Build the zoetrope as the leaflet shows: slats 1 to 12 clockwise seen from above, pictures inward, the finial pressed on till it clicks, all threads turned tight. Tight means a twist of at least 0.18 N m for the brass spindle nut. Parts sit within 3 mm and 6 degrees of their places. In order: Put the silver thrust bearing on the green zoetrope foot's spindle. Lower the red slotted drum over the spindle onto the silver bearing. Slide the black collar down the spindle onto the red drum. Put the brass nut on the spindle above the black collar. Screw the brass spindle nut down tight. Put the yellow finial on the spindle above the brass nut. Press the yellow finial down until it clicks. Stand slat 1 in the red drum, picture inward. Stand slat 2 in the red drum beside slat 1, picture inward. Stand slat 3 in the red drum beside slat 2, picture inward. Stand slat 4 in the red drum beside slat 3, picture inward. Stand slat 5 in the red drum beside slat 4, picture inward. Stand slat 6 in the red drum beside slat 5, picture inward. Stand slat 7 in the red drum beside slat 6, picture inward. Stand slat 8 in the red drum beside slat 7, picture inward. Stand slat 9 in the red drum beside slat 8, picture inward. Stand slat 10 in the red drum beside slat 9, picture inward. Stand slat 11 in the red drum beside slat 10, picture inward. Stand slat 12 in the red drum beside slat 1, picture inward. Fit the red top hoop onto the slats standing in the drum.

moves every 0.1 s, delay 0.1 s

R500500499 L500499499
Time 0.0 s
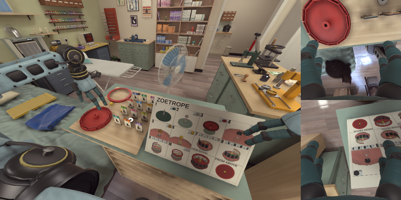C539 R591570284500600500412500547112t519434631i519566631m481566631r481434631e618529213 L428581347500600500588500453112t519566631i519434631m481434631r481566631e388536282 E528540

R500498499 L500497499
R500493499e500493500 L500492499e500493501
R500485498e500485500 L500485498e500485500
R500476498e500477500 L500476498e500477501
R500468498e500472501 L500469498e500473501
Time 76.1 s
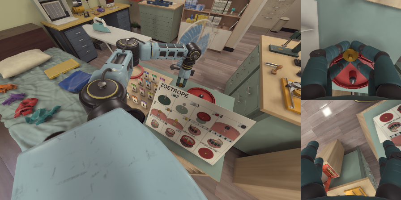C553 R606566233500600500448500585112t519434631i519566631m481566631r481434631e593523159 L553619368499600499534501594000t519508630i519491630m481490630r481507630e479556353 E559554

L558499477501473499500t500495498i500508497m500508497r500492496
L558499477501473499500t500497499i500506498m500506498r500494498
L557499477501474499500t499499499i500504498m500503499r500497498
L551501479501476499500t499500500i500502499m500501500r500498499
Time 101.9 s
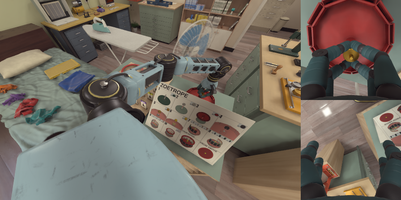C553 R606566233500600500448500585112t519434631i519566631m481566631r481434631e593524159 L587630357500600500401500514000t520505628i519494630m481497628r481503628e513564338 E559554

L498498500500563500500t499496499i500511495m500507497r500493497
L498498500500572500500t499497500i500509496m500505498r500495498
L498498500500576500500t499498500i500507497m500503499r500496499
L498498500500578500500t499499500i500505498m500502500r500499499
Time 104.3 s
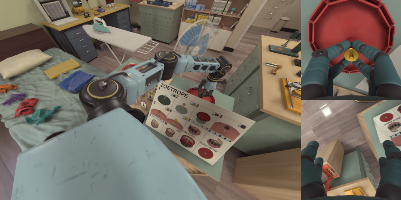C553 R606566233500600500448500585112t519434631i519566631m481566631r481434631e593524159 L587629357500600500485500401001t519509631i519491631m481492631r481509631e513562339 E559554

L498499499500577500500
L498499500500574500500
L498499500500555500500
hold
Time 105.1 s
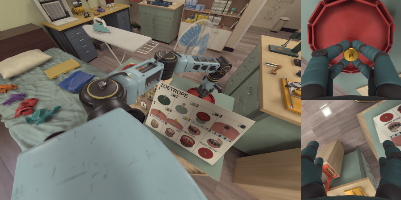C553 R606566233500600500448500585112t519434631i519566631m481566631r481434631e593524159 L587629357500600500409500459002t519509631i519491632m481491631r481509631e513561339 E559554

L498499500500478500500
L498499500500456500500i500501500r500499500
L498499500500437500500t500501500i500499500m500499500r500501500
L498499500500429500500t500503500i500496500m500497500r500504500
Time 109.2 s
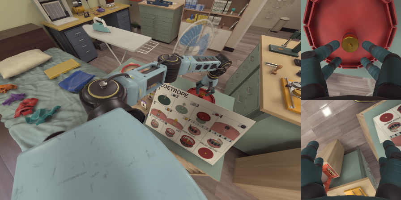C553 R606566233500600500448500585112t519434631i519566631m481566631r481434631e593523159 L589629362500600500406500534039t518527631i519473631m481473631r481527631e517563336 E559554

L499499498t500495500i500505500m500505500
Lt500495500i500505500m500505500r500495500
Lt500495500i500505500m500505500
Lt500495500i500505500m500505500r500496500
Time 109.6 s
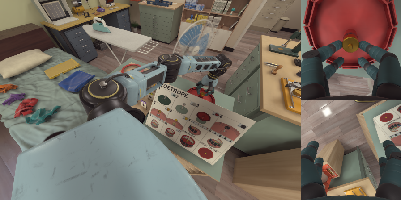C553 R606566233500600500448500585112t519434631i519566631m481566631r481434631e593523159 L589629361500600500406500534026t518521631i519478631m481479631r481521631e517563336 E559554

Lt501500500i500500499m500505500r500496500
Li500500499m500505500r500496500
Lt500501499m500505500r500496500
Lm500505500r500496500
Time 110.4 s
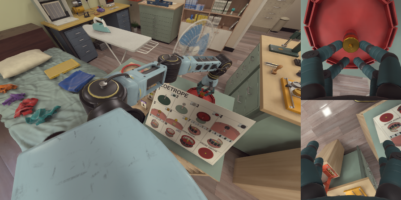C553 R606566233500600500448500585112t519434631i519566631m481566631r481434631e593523159 L589629361500600500406500534027t518522631i519478631m481491631r481512631e517563335 E559554

Lm500505500r500496500
Lt500496499i500507499m500507497r500494498
Lt500485495i500523491m500521487r500480489
Lt500476489i500536481m500532475r500468477
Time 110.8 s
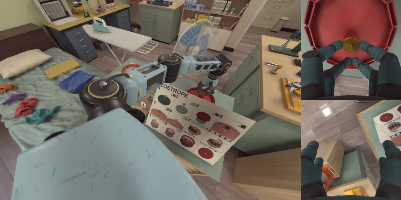C553 R606566233500600500448500585112t519434631i519566631m481566631r481434631e593523159 L589629361500600500406500534025t518520631i519480631m481496631r481509631e517563335 E559554

Lt500474487i500539477m500534472r500466474
Lt500474487i500539476r500465474
Lr500466474
hold
L498498499500501500500
L499498499500508500500
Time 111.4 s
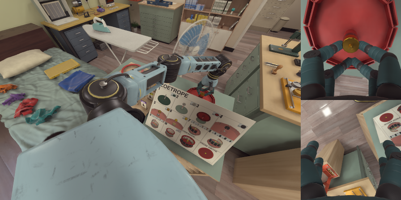C553 R606566233500600500448500585112t519434631i519566631m481566631r481434631e593523159 L589629361500600500406500534021t518518630i519481630m481497629r481507629e517563336 E559554

L500498498500516500500
L501498497500522500500
L502498497500526500500
L502498497500527500500
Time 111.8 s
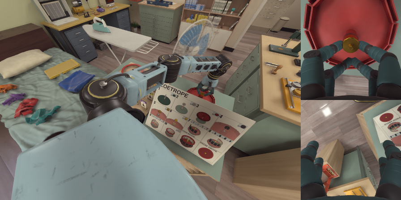C553 R606566233500600500448500585112t519434631i519566631m481566631r481434631e593523159 L589629361500600500411500545021t518518630i519481630m481497629r481507629e517563335 E559554

L502498496500528500500
L501498496500527500500
L501498496500528500500
L501498496500527500500
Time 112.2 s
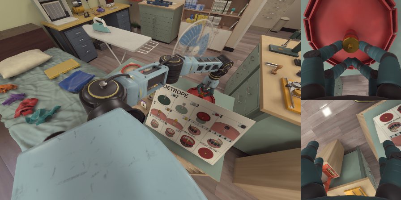C553 R606566233500600500448500585112t519434631i519566631m481566631r481434631e593523159 L591629360500600500428500569021t518518630i519481630m481497629r481507629e519562334 E559554

L500498495500528500500
L500498495500527500500
L500498495500527500500
L500498495500527500500
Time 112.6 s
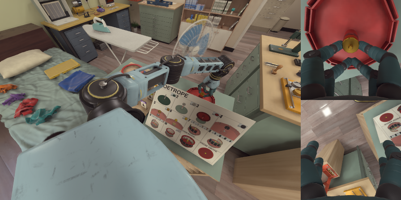C553 R606566233500600500448500585112t519434631i519566631m481566631r481434631e593523159 L591629359500600500451500587021t518518630i519481630m481497629r481507629e519562333 E559554

L499498495501528500500
L499498495501528500500
L498498495501528500500
L498498495500527500500
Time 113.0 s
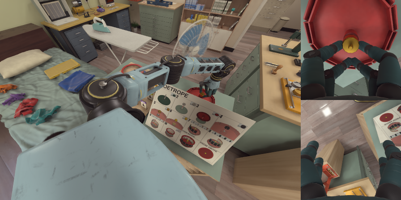C553 R606566233500600500448500585112t519434631i519566631m481566631r481434631e593523159 L592629358500600500482500598021t518518630i519481630m481497629r481507629e519562333 E559554

L498498495500527500500
L497498495500527500500
L497498495500528500500
L497498495500528500500
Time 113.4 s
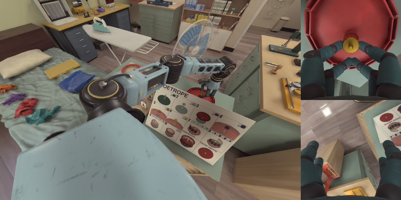C553 R606566233500600500448500585112t519434631i519566631m481566631r481434631e593523159 L592629356501600500507500600021t518518630i519481630m481497629r481507629e519562334 E559554

L496498495500528500500
L496498495500527500500
L496498496501527500500
L495498496501527500500
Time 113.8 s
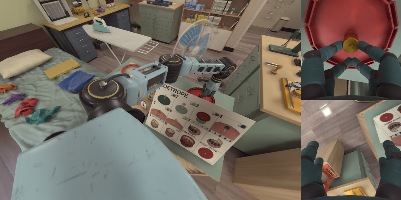C553 R606566233500600500448500585112t519434631i519566631m481566631r481434631e592523159 L592629355501600499539500592021t518518630i519481630m481497629r481507629e517562335 E559554

L495498496501528500500
L495498496500528500500
L495498497500528500500
L494498497500527500500
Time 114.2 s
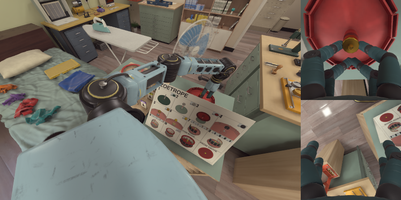C553 R606566233500600500448500585112t519434631i519566631m481566631r481434631e592523159 L591629354500600500561500579021t518518630i519481630m481497629r481507629e516562336 E559554

L494498497500527500500
L494498497500527500500
L494498498501527500500
L494498498501527500500
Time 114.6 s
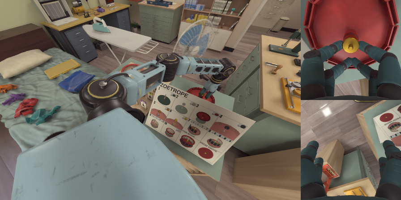C553 R606566233500600500448500585112t519434631i519566631m481566631r481434631e592523159 L590629353500600500581500558021t518518630i519481630m481497629r481507629e515562337 E559554

L494498498501527500500
L493498499500528500500
L493498499500528500500
L493498499500528500500
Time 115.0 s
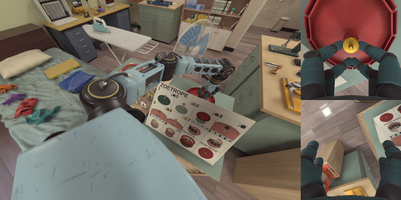C553 R606566233500600500448500585112t519434631i519566631m481566631r481434631e593523159 L589629352500600500595500532021t518518630i519481630m481497629r481507629e514562338 E559554

L493498500500527500500
L493498500500527500500
L493498501500527500500
L494498501500527500500
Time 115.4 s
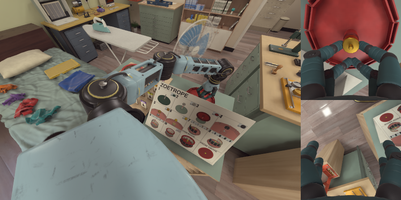C553 R606566233500600500448500585112t519434631i519566631m481566631r481434631e593523159 L587629352500600500600500503021t518519630i519481630m481497629r481507629e512562339 E559554

L494498501500527499500
L494498502500527499500
L494498502500527499500
L494498502500527500500
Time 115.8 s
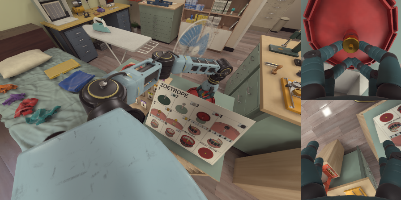C553 R606566233500600500448500585112t519434631i519566631m481566631r481434631e593523159 L586629352500600500597500474021t518519630i519481630m481497629r481507629e511562341 E559554

L494498502500527500500
L494498503500527500500t500475488i500539475
L494498503500527499500
L495498503500527499500
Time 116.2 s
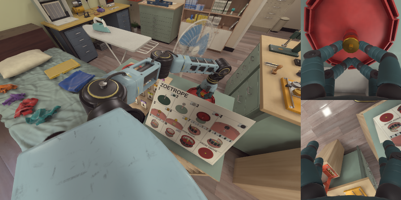C553 R606566233500600500448500585112t519434631i519566631m481566631r481434631e593523159 L585629353500600500585500448021t518519630i519481630m481497629r481507629e509562341 E559554

L495498503500527499500
L495498504500528500500
L496498504501528500500
L496497504501527500500
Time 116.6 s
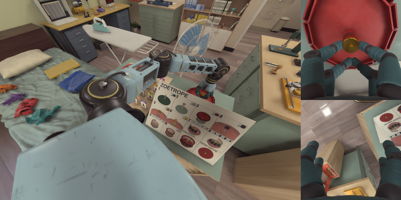C553 R606566233500600500448500585112t519434631i519566631m481566631r481434631e593523159 L584629353500600500566500425021t518519630i519482630m481497629r481507629e508562342 E559554

L496497504500527499500
L497498504500527499500
L497498504500527499500
L497497505500527500500
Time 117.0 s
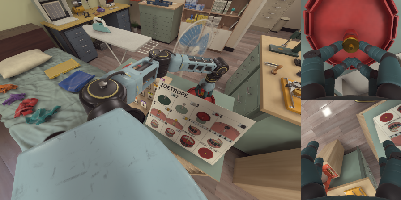C553 R606566233500600500448500585112t519434631i519566631m481566631r481434631e593523159 L583629355500600500542500409021t518519630i519482630m481497629r481507629e508561342 E559554

L498497505500527500500
L498497505500527500500
L498497505500527499500
L498498505500527499500
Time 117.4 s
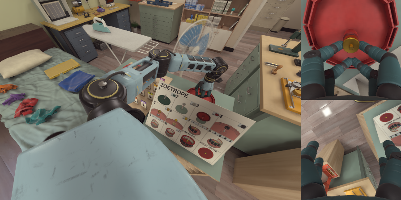C553 R606566233500600500448500585112t519434631i519566631m481566631r481434631e593523159 L582629356499600500514500401021t518519630i519482630m481497629r481507629e508561343 E559554

L499497504500527499500
L499497504500527500500
L500497504500528500500
L500497504500528500500
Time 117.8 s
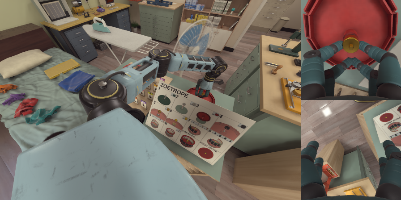C553 R606566233500600500448500585112t519434631i519566631m481566631r481434631e593523159 L582629357500600500485500401021t518519630i519482630m481497629r481507629e508561342 E559554

L500497504500528499500
L501497504500527499500
L501497504500527499500
L501497503500527499500
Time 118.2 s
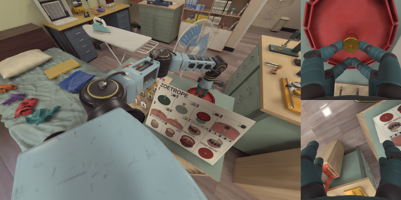C553 R606566233500600500448500585112t519434631i519566631m481566631r481434631e593523159 L583629359500600500457500410021t518519630i519482630m481497629r481507629e509561342 E559554

L501497503500527500500
L502497503500527500500
L502497503500527500500
L502497502500528499500
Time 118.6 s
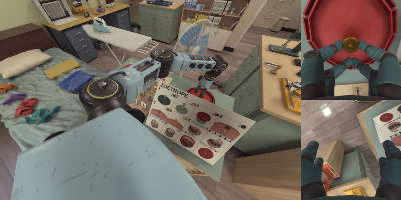C553 R606566233500600500448500585112t519434631i519566631m481566631r481434631e593523158 L584629360500600500430500428021t519519630i519482630m481497629r481507629e510561341 E559554

L502497502500526499500
L501497501500520499500
hold
hold
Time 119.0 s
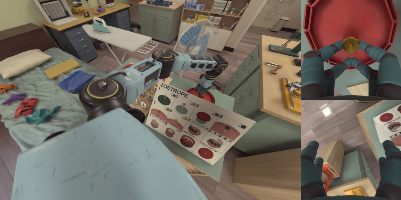C553 R606566233500600500448500585112t519434631i519566631m481566631r481434631e593523158 L585629361500600500416500447021t519519630i519481630m481497629r481507629e511561340 E559554

hold
L498499499500499500500
hold
hold
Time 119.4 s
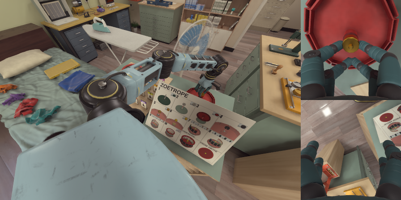C553 R606566233500600500448500585112t519434631i519566631m481566631r481434631e593523158 L585629361500600500414500450021t519519630i519481630m481497629r481507629e511561340 E559554

hold
hold
L499499499500504500500
L499499499500507500500
L500499500500509500500
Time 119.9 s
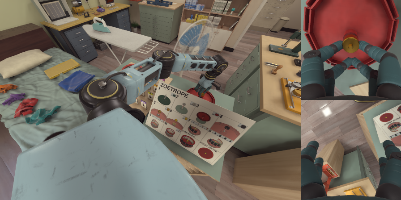C553 R606566233500600500448500585112t519434631i519566631m481566631r481434631e593523159 L585629361500600500414500449021t519519630i519481630m481497629r481507629e511561340 E559554

L500499500500510500500
hold
hold
hold
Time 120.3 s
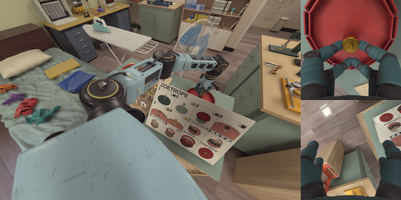C553 R606566233500600500448500585112t519434631i519566631m481566631r481434631e593523159 L585629361500600501410500456021t519519630i519481630m481497629r481507629e512561340 E559554

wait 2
Lt500487495i500522490m500519488r500481489
Lt499500500i500501500m500499500r500499500
Lt500502500i500498500m500498500r500502500
Lt500504500i500496500m500496500r500504500
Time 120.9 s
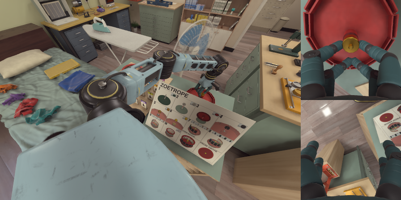C553 R606566233500600500448500585112t519434631i519566631m481566631r481434631e593523159 L585629361500600501410500457023t520520630i519481631m481496630r481507630e512561340 E559554

Lt500508500i500492500m500487500r500514500
Lt499510501i500491500m500481501r500515501
Lt499504501i500496500r500513501
Lt499498500i500501500m500489500
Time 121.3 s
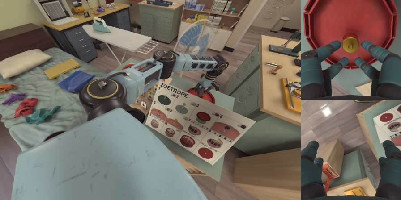C553 R606566233500600500448500585112t519434631i519566631m481566631r481434631e593523159 L585629361500600501409500458038t519528630i519473631m481485630r481518630e512561340 E559554

Lt500496500m500495500
Lr500502500
hold
hold
L499487499
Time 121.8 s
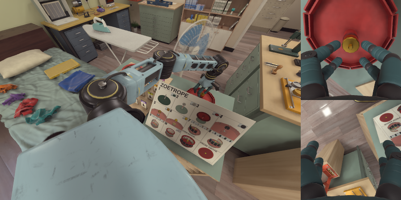C553 R606566233500600500448500585112t519434631i519566631m481566631r481434631e593523159 L585629361500600501409500458036t519526631i519474631m481475631r481526631e512561340 E559554

L498476499m500501500r500499500
L495463500500499500500t500496499i500506499m500506499r500494499
L490458502500497500500t500499500i500501500m500501500r500499500
L480464506500493500500m500499500
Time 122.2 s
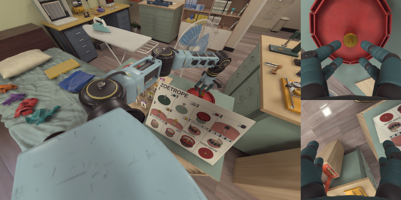C553 R606566233500600500448500585112t519434631i519566631m481566631r481434631e593523159 L585622361500600501409500458031t519524630i519476631m481477631r481523631e511559341 E559554

L468475511500488500500
L454488516499482500500
L443496520499478500500
L436500522499475500500
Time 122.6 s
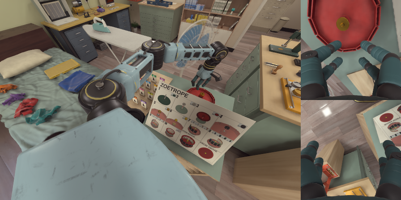C553 R606566233500600500448500585112t519434631i519566631m481566631r481434631e593523159 L575615365501600501416501446033t519525631i519475631m481475631r481524631e502555347 E559554

L433502523499473500500r500501500
L432503523499473501500
L432504523499472501500
L432504522499472501500
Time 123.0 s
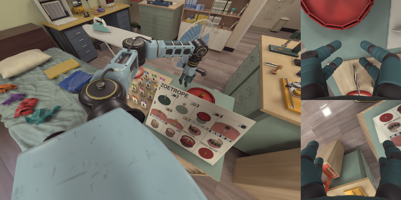C553 R606566233500600500448500585112t519434631i519566631m481566631r481434631e593523159 L556615372501600501433501426033t519525631i519475631m481475631r481525631e483555352 E559554

L432503522499472501500
L432503522499473501500
L432503523500473501500
L433503523500473501500
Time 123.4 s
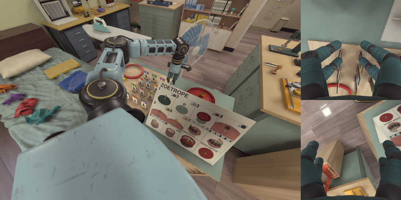C553 R606566233500600500448500585112t519434631i519566631m481566631r481434631e593523159 L536617379501600500458500409033t519525631i519475631m481475631r481525631e465554352 E559554

L433503523500473500500
L433503523500473500500
L433503522500473500500
L433503522500473501500
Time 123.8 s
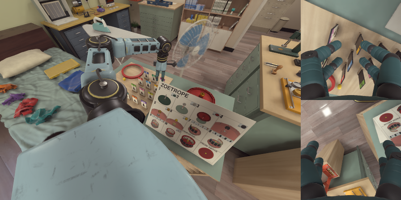C553 R606566233500600500448500585112t519434631i519566631m481566631r481434631e593523159 L515618387501600500485500401033t519525631i519475631m481475631r481525631e450552349 E559554

L433502522500473501500
L433502522500473501500
L433503522500473500500
L433503523500473500500
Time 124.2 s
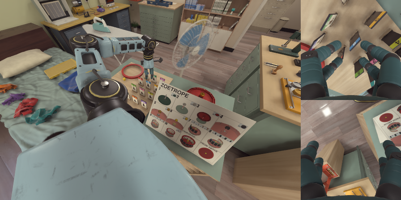C553 R606566233500600500448500585112t519434631i519566631m481566631r481434631e594523159 L495619394500600500514500401033t519525631i519475631m481475631r481525631e440549344 E559554

L433503522500473500500e480497487
L433502522500473501500e483498488
L433502522500473501500e487499490
L433503522500473501500e491500493
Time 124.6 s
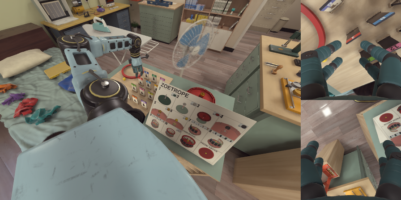C553 R606566233500600500448500585112t519434631i519566631m481566631r481434631e594523159 L475620401501600499542499409033t519525631i519475631m481475631r481525631e433548340 E559554

L433503522500473500500
L434503522501474500500
L437502521501475501500
L447501517501479501500
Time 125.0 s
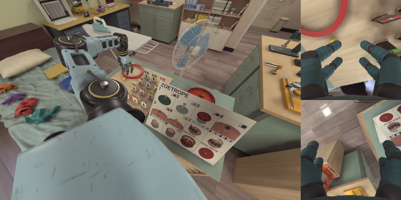C553 R606566233500600500448500585112t519434631i519566631m481566631r481434631e594523159 L455621408501600499566498425033t519525631i519475631m481475631r481525631e431548338 E559554

L459501513501483501500
L475500507
hold
hold
